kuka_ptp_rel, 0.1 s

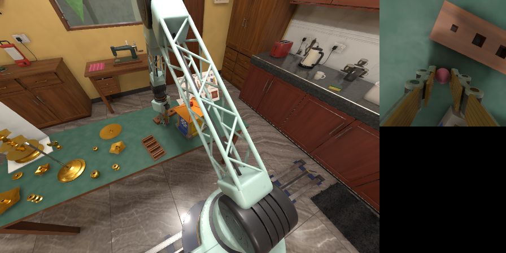R joints -4 52 102 -1 26 149, 813 51 804, 0 0 -100, 58 -81 0, 30. Torso joints 158. Camera 51 177 1585, 60 -28 -75, -42 -91 0

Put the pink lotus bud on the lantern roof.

GRIP(0.5)
